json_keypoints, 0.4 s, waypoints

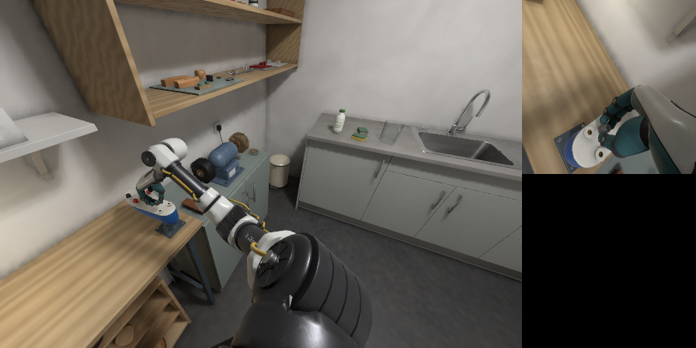R 566 -380 1054, 0 0 -100, 87 50 0, 10, tips 14 34 124, 23 60 125, 7 59 126, -10 43 55, -22 42 51. Base. Camera 30 -84 1535, 31 -74 -60, -92 -39 1
{"arm": {"points": [565.4, -380.0, 1174.0, 552.8, -387.1, 1053.9, 578.9, -372.2, 1054.1], "thumb": [14.1, 34.3, 124.3], "index": [23.5, 59.8, 125.2], "middle": [6.9, 59.0, 126.2], "ring": [-9.9, 42.9, 55.5], "little": [-21.8, 41.8, 50.7]}, "base": [0.0, 0.0, 0.000]}

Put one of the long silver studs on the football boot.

{"arm": {"points": [563.9, -381.9, 1174.2, 555.8, -386.4, 1054.1, 573.2, -376.5, 1054.3], "thumb": [14.8, 44.8, 121.2], "index": [22.4, 54.8, 123.5], "middle": [6.3, 52.8, 123.4], "ring": [-10.1, 42.4, 56.0], "little": [-21.4, 41.8, 50.7]}}
